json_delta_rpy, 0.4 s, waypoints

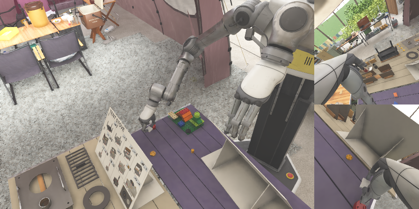R 507 -514 48, 1 0 -100, 100 2 1, 13, tips 16 30 122, 18 71 124, 7 48 70, -11 45 62. L 658 45 624, 0 0 -100, -100 0 0, 104, tips 9 10 133, 25 -112 135, 6 -113 135, -11 -113 131. Base. Camera 1090 191 1057, -51 -54 -67, -68 73 -7

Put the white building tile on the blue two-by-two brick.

{"right": {"position": {"x": -119.9, "y": 72.6, "z": 23.0}, "rotation": {"roll": -0.2, "pitch": -0.2, "yaw": -9.9}, "grip": 0.00, "thumb": {"thumb_x": 0.0, "thumb_y": 4.5, "thumb_z": -1.5}, "index": {"index_x": 0.6, "index_y": -4.5, "index_z": -1.4}, "middle": {"middle_x": 0.0, "middle_y": 0.0, "middle_z": -0.1}, "ring": {"ring_x": 0.0, "ring_y": 0.0, "ring_z": -0.1}}, "left": {"position": {"x": 0.2, "y": 0.0, "z": -0.2}}, "base": {"forward": -0.1, "left": 0.0, "turn_left": 0.0}}
